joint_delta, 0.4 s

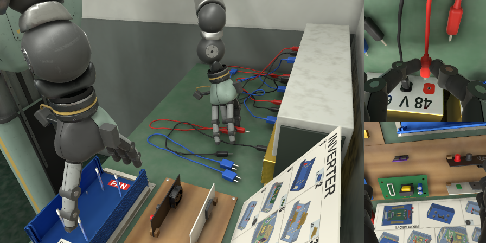R joints 124 50 -124 117 -74 15 62, 474 -282 216, 0 0 -100, 0 100 0, 126, tips 0 -75 145, 23 74 147, 0 74 147, -23 74 147. L joints 93 37 -117 104 -52 -20 59, 576 164 58, 34 -9 -94, 7 100 -7, 8, tips 0 14 145, 23 -82 143, 0 -12 146, -23 -82 144. Torso joints 777. Base. Camera 759 -521 567, -38 73 -57, 91 42 -7

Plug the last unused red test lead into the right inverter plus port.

R500501500502500499501500 L477474505400525540440492t500482492i500504502m500527486r500503501 B500500500
